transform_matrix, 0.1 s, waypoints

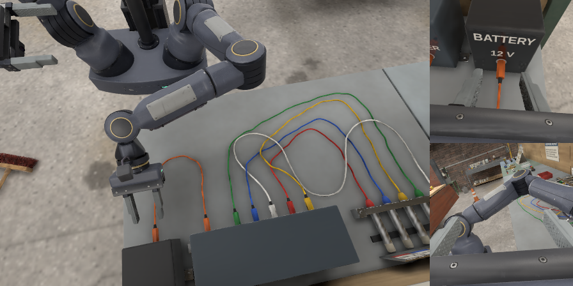R 318 -102 1195, -7 100 -7, 97 5 -22, 110. L 673 40 961, 79 6 -61, 8 -100 0, 49. Camera 737 206 1495, -40 3 -91, 11 99 -2
right matrix: 0.213 0.975 -0.068 0.318 0.082 0.052 0.995 -0.102 0.974 -0.217 -0.069 1.195; gripper: 0.110
left matrix: 0.605 0.081 0.792 0.673 0.052 -0.997 0.062 0.040 0.794 0.004 -0.607 0.961; gripper: 0.049

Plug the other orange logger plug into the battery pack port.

right matrix: 0.212 0.975 -0.068 0.318 0.083 0.051 0.995 -0.102 0.974 -0.216 -0.070 1.195
left matrix: 0.608 0.083 0.790 0.647 0.054 -0.997 0.064 0.035 0.792 0.003 -0.610 0.977; gripper: 0.059
